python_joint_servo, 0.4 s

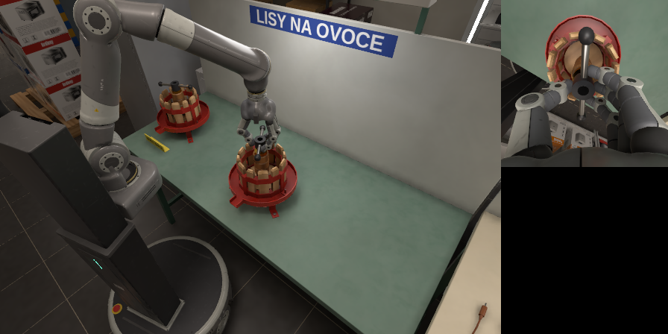R joints 29 16 -26 107 -11 68 -5, 363 -387 265, 0 -1 -100, 30 -95 1, 34, tips 0 -32 175, 30 11 178, 0 26 177, -30 11 178. Torso joints 725. Base. Camera -355 -732 926, 62 34 -70, 42 -91 -7
arm.servo_j([0.508, 0.275, -0.459, 1.875, -0.186, 1.188, -0.084])
arm.gripper.move(0.034)
arm.move_thumb(0.000, -0.032, 0.175)
arm.move_index(0.030, 0.011, 0.178)
arm.move_middle(0.000, 0.026, 0.177)
arm.move_ring(-0.030, 0.011, 0.178)
torso.move(0.725)
base.move(0.000, 0.000, 0.000)

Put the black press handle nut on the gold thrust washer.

arm.servo_j([0.403, 0.297, -0.583, 1.873, -0.149, 1.199, 0.601])
arm.gripper.move(0.019)
arm.move_thumb(0.000, -0.011, 0.168)
arm.move_index(0.030, 0.000, 0.173)
arm.move_middle(0.000, 0.016, 0.175)
arm.move_ring(-0.030, -0.002, 0.173)
